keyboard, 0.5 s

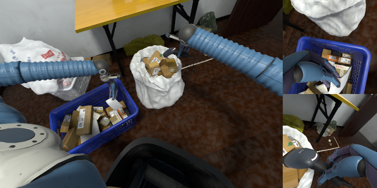R 194 551 659, -17 98 11, 61 1 79, 30, tips 15 22 145, 23 67 142, 5 67 142, -11 67 138. L -275 669 424, -6 77 -64, -3 -64 -77, 2, tips 15 -31 144, 24 -48 144, 6 -48 144, -10 -43 138. Camera 1160, -10 83 54, 99 12 0

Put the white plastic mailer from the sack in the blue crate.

R> a48 f22 w44 x15 L> a46 f36 s45 k4 q9 j2 x2
